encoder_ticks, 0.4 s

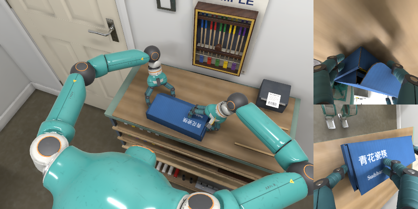R joints 69 65 -55 108 101 -66 -29, 446 -121 921, -1 52 -86, 16 85 51, 81, tips 0 -50 145, 12 48 147, -12 48 146. L joints 94 41 -84 65 -60 83 -12, 505 86 893, -35 -26 -90, 62 -79 -2, 99, tips 0 59 145, 12 -57 147, -12 -58 147. Torso joints 466. Base. Camera -71 -233 1855, 48 29 -83, 39 -92 -9
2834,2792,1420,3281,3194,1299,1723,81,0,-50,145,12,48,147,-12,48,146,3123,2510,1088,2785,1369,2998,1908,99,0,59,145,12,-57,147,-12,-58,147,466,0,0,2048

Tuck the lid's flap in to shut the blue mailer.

2705,2835,1506,3308,3275,1416,1509,64,0,-33,145,12,48,147,-12,47,147,3090,2629,1131,2983,1336,2834,1877,83,0,55,146,12,-57,147,-12,-39,148,466,0,0,2048
